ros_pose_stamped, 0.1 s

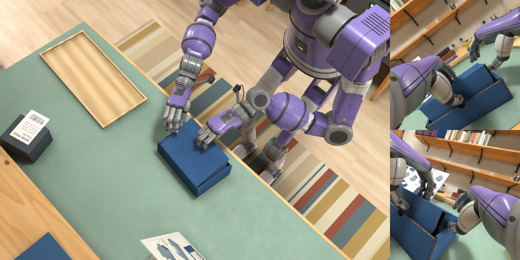R 487 -96 828, 48 48 -73, 74 23 64, 38, tips 17 26 123, 21 79 125, 4 79 125, -13 80 122. L 452 0 835, 46 -6 -89, -88 12 -46, 39, tips 15 -20 124, 21 -74 125, 4 -75 125, -13 -70 121. Base. Camera 1036 451 2167, -38 -33 -87, -74 67 7
right_pose: {position: {x: 0.4867, y: -0.0965, z: 0.8279}, orientation: {x: 0.508, y: 0.780, z: 0.356, w: 0.078}}
right_gripper: {position: 0.0375}
right_thumb: {thumb_x: 0.0165, thumb_y: 0.0264, thumb_z: 0.1231}
right_index: {index_x: 0.0211, index_y: 0.0791, index_z: 0.1254}
right_middle: {middle_x: 0.0037, middle_y: 0.0789, middle_z: 0.1252}
right_ring: {ring_x: -0.0127, ring_y: 0.0799, ring_z: 0.1219}
left_pose: {position: {x: 0.4525, y: -0.0001, z: 0.8352}, orientation: {x: -0.641, y: 0.730, z: -0.179, w: 0.156}}
left_gripper: {position: 0.0390}
left_thumb: {thumb_x: 0.0146, thumb_y: -0.0205, thumb_z: 0.1241}
left_index: {index_x: 0.0206, index_y: -0.0738, index_z: 0.1249}
left_middle: {middle_x: 0.0040, middle_y: -0.0751, middle_z: 0.1251}
left_ring: {ring_x: -0.0127, ring_y: -0.0704, ring_z: 0.1214}
base: {forward: 0.0000, left: 0.0000, turn_left: 0.000}

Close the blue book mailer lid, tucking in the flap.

right_pose: {position: {x: 0.4858, y: -0.0962, z: 0.8214}, orientation: {x: 0.509, y: 0.781, z: 0.352, w: 0.077}}
right_gripper: {position: 0.0635}
right_thumb: {thumb_x: 0.0135, thumb_y: -0.0005, thumb_z: 0.1240}
right_index: {index_x: 0.0211, index_y: 0.0793, index_z: 0.1254}
right_middle: {middle_x: 0.0037, middle_y: 0.0786, middle_z: 0.1252}
right_ring: {ring_x: -0.0127, ring_y: 0.0801, ring_z: 0.1219}
left_pose: {position: {x: 0.4524, y: -0.0011, z: 0.8334}, orientation: {x: -0.640, y: 0.729, z: -0.182, w: 0.161}}
left_gripper: {position: 0.0237}
left_thumb: {thumb_x: 0.0160, thumb_y: -0.0244, thumb_z: 0.1241}
left_index: {index_x: 0.0206, index_y: -0.0700, index_z: 0.1244}
left_middle: {middle_x: 0.0040, middle_y: -0.0739, middle_z: 0.1247}
left_ring: {ring_x: -0.0127, ring_y: -0.0701, ring_z: 0.1213}
base: {forward: 0.0000, left: -0.0001, turn_left: 0.000}
